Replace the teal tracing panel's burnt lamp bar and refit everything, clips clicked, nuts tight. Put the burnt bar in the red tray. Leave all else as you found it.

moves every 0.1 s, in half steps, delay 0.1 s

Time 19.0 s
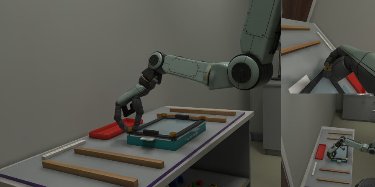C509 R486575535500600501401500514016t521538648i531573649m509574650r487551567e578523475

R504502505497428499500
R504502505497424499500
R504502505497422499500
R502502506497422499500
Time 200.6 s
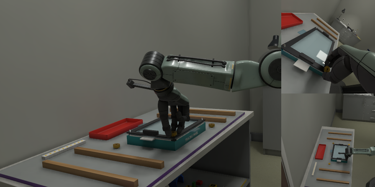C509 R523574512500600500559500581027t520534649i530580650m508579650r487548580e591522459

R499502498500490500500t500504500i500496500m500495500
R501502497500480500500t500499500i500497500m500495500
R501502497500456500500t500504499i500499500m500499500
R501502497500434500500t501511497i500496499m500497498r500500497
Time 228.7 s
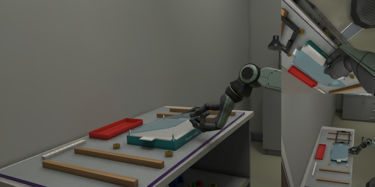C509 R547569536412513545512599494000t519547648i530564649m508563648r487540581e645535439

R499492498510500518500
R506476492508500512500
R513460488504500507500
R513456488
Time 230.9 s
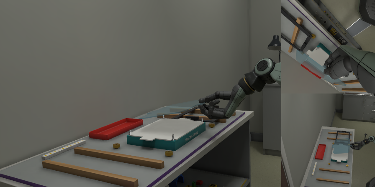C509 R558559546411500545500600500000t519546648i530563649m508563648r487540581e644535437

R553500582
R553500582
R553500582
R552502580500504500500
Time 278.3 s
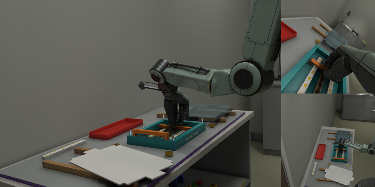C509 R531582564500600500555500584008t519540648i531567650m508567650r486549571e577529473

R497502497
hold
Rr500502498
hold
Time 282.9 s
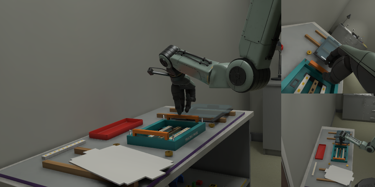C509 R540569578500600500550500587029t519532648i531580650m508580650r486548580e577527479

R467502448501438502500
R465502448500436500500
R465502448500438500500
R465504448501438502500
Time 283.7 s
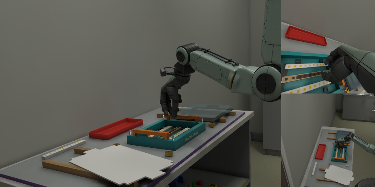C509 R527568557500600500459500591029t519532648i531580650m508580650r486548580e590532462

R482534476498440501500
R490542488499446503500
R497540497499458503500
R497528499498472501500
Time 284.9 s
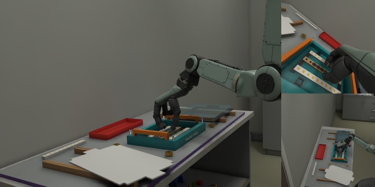C509 R523580551500600500416500554026t520534648i531579650m508579650r486548580e591532462

R497520499t500508498i499496499m500496498r500500498
R497520499t500499500i500499500m500499500r499500500
R497520499t500502500i500499500m500499500
Rt501509498i500496499m500496499r500501498
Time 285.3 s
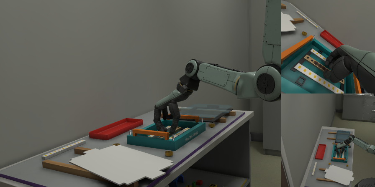C509 R522584551500600499416500554018t520539647i530576649m508575649r487548578e591532462

R497506499t500499500i500501500m500501500r500500501
Rt501506498i499497499m500497499r500500499
Rt499495501i500502501m500503501r500500502
Rt500497501i500502501m500502501
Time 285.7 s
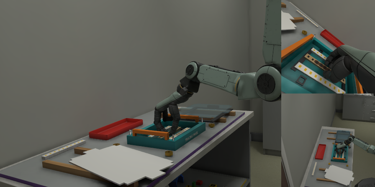C509 R522585551500600500416500554017t520539647i530575649m508574649r486548579e591532462

Rt500505499i500499500m500498500r500500499
Rt501515496i499494498m500494498r500500496
Rt502517496i499492498m500493498
Rt501514496r500500496
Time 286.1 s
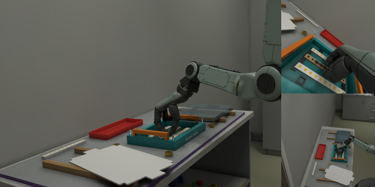C509 R522585551500600500416500554014t520540647i530574649m508573649r486549578e591532462

Rm500493498r500500497
Rr500501497
Rr500501497
Rr500501497
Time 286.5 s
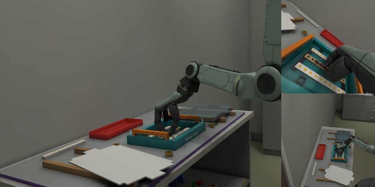C509 R522585551500600500416500554013t520541648i530573649m508573649r486549573e591532462

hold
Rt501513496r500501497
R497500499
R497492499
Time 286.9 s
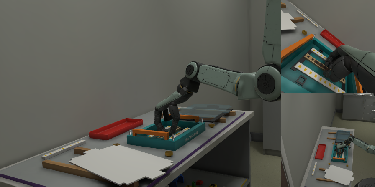C509 R522585551500600500416500554013t520541648i530573649m508573649r486550570e591532462

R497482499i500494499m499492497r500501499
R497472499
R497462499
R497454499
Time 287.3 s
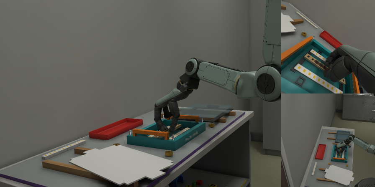C509 R522581551500600500416500554013t520541648i531573650m508573649r486551568e591532462

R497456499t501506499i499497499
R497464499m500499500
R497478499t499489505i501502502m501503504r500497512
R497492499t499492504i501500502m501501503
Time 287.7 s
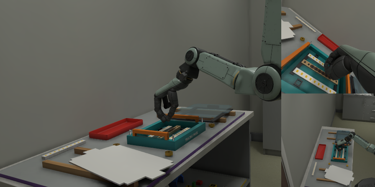C509 R523571551500600500416500555000t521553645i530567648m508565647r486552568e590532463

Rt499496503i501499501m500499502
Rt500498501i500499500m500501500
R497510499t500494500i500505500m500506500
R497520499t500490500i500509500m500510500
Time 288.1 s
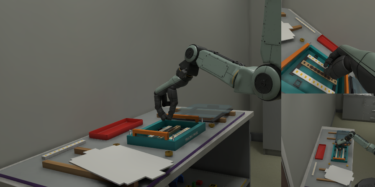C509 R523570551500600500416500554002t520546649i531567650m508566650r486549579e590531464

R497526497
R497528497t500495500
R497528499
R497528499
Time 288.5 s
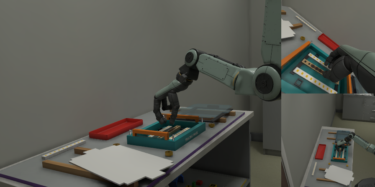C509 R522575551500600499416500554020t520537649i531576650m508576650r486549579e591532463

R497528499502500499500
R497526499
R497524499
R497524499
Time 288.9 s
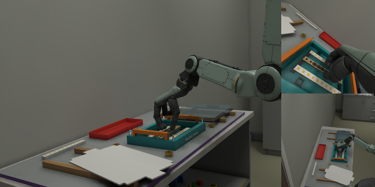C509 R522580551500600500416500554021t520536649i531576650m508576650r486549579e591532462

R497524499
R497522499
R497514499
hold
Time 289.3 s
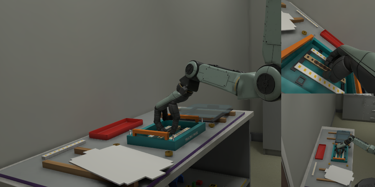C509 R522585551500600500416500554021t520536649i531576650m508576650r486549579e591532462

Rm500502501
hold
R497506499t500501500i500499500m500501501
Rt500503499m500500501
R497506497500500500500t500508498i499496499m500498499r500500498
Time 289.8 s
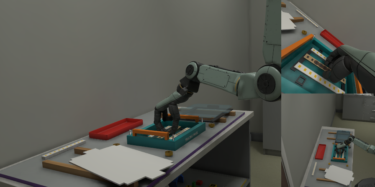C509 R522585551500600500416499554020t520536649i531576650m508575649r486549579e591532462

R497506497501500502500t500501500i500499500m500501500r501500500
Rt500499501r500500501
R499504498501500502500t500498501m500502501
R497506499503500503500
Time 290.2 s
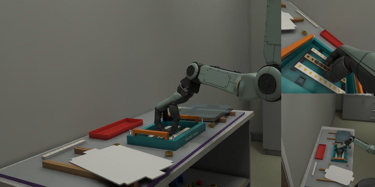C509 R522585551499600501416498554017t519538648i531574650m508574649r487549579e592532461

hold
R499506496501500502500
R499506496501500502500m500501501
R497508499503500501500
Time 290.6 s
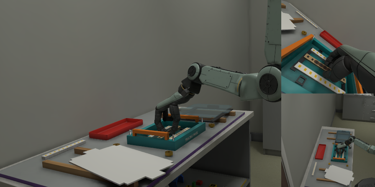C509 R523585551496600502416496555018t520537649i531575650m508575650r486549580e592532460

R497508499503500503500
Rt499499500m500500499
Rm500499499
hold
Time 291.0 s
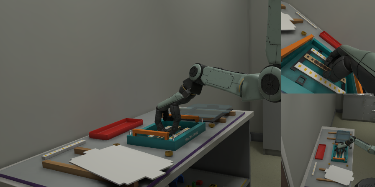C509 R523585551495600504416493554019t520537649i531575650m508576650r486549580e593532459

hold
hold
R497508497499500498500t499500500
hold
R497508499499498498500
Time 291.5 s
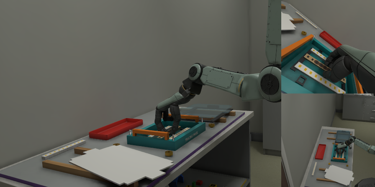C509 R523585551495600503416494555018t519537648i531575650m508575649r486549580e593532460

R497508499499498498500
R497506499499500496500
Rt499499501
R496506499499500498500
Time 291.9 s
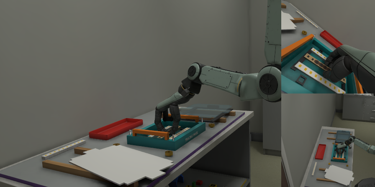C509 R523585551497600502416497554018t520538648i531575650m508575649r486549580e592532460

hold
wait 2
Rt500505500i500497500m500498501
Rt500507499i500495500m500496500
Rt500507499i500495500m500495500
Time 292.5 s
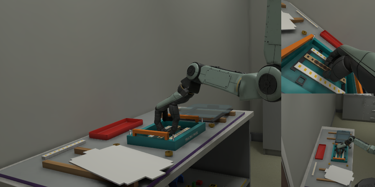C509 R522585551498600502416497554018t519538649i531574650m508574650r486549580e592532461

Rt500506498i500499499m500499499
Rt501512496i499497498m500497498r500500497
Rt501518495i499494498m500494497r500500496
R497506499500500500500t501519494i499493498
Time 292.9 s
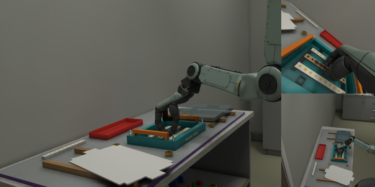C509 R523585551498600502416497554015t520539649i531572650m508573650r486549579e592532461

Rr500500497
Rt501517495m499493497r500500497
Ri498492497r500500497
Rr500501497
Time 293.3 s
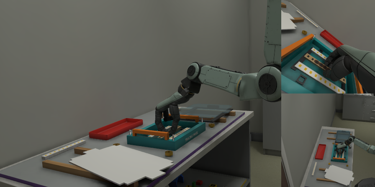C509 R523585551498600501416498554013t520540649i531572650m508573650r486549575e592532461

R496502499r500501497
R496496499
R497484499r500501497
R497472497
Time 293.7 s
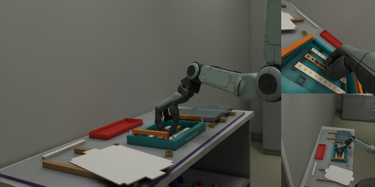C509 R523585551498600502416498554013t519540649i530572650m508573650r486550571e592532461

R497462497
R497452499r500501498
R497452499
R497460499
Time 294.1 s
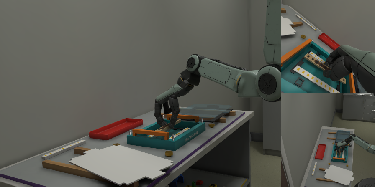C509 R523576551498600502416497554013t519540649i530572650m508573650r486551568e592532461

R497474499
R497488499
hold
hold
